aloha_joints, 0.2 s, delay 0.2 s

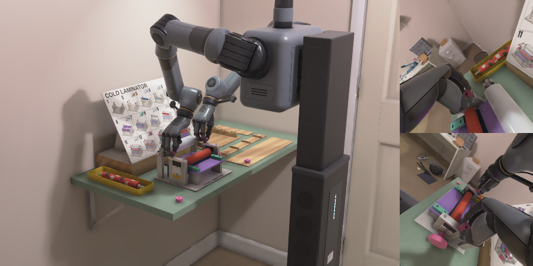R joints 75 66 -115 99 -33 27 85, 444 -123 123, -1 -1 -100, -3 100 -1, 15, tips 16 31 123, 25 63 124, 6 63 123, -14 43 56. L joints 103 18 -130 84 -75 72 -14, 447 87 123, 0 0 -100, 3 -100 0, 15, tips 18 -32 122, 25 -63 124, 6 -63 124, -14 -43 57. Torso joints 760. Base. Camera -742 1517 799, 57 -76 -31, -80 -59 0
[1.792, 0.314, -2.267, 1.465, -1.306, 1.264, -0.252, 0.15, 0.018, -0.032, 0.122, 0.025, -0.063, 0.124, 0.006, -0.063, 0.124, -0.014, -0.043, 0.057, 1.302, 1.147, -2.011, 1.729, -0.580, 0.469, 1.487, 0.16, 0.016, 0.031, 0.123, 0.025, 0.063, 0.124, 0.006, 0.063, 0.123, -0.014, 0.043, 0.056, 0.760, 0.000, 0.000, 0.000]

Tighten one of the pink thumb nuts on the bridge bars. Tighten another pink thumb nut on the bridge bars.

[1.940, 0.318, -2.329, 1.809, -1.870, 1.005, -0.470, 0.00, 0.019, -0.060, 0.110, 0.024, -0.050, 0.119, 0.006, -0.050, 0.118, -0.013, -0.042, 0.056, 1.494, 1.144, -2.339, 2.076, -0.288, -0.400, 1.963, 0.00, 0.021, 0.057, 0.112, 0.024, 0.049, 0.119, 0.006, 0.052, 0.119, -0.013, 0.042, 0.056, 0.760, 0.000, 0.000, 0.000]
